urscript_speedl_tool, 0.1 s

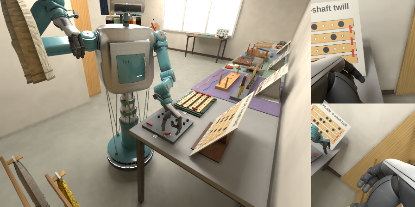R -327 163 675, 0 100 0, 72 0 -69, 33, tips 15 23 124, 24 71 125, 6 70 125. L 95 510 606, -23 83 -51, -94 -5 35, 36, tips 15 -12 125, 15 -81 125, 6 -44 74. Base. Camera 595, 2 50 86, 100 -4 0

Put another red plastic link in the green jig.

speedl(in_tool([0.000, 0.000, 0.000, 0.00, 0.00, 0.00]), a=5) # right
rq_move(168) # right
set_thumb([0.000, 0.000, 0.000]) # right
set_index([0.000, 0.000, 0.000]) # right
set_middle([0.000, 0.000, 0.000]) # right
speedl(in_tool([-0.038, 0.008, 0.059, 0.43, 0.33, -0.40]), a=5) # left
rq_move(161) # left
set_thumb([0.000, 0.000, 0.000]) # left
set_index([0.000, 0.000, 0.000]) # left
set_middle([0.000, 0.000, 0.000]) # left
set_base([0.000, 0.000, 0.00])
